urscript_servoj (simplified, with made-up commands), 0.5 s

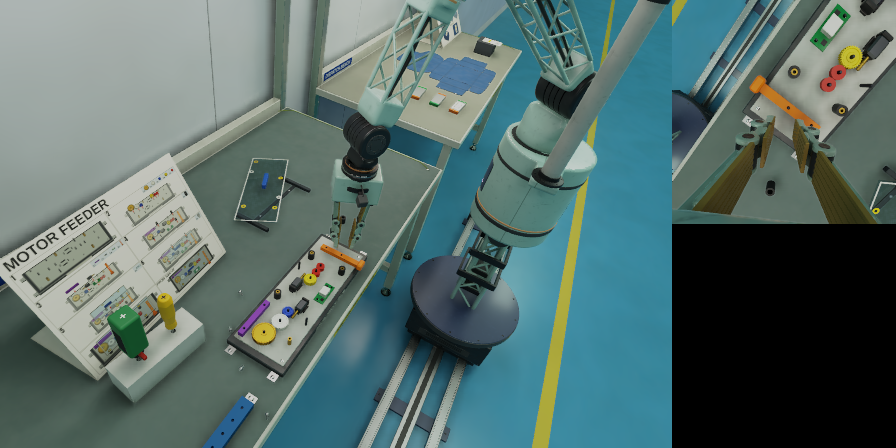R joints -58 49 113 1 18 -63, 408 601 872, 0 1 -100, 86 50 1, 31. Torso joints 219. Base. Camera 113 1393 1705, 28 -68 -68, -86 -49 13
servoj([-1.0069, 0.8480, 1.9763, 0.0148, 0.3071, -1.1057])
rq_move(210)
set_torso([0.219])
set_base([0.000, 0.000, 0.0000])

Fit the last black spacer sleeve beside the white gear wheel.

servoj([-0.8537, 0.8250, 2.0879, -0.0117, 0.2278, -1.2335])
set_base([0.000, 0.000, 0.0002])
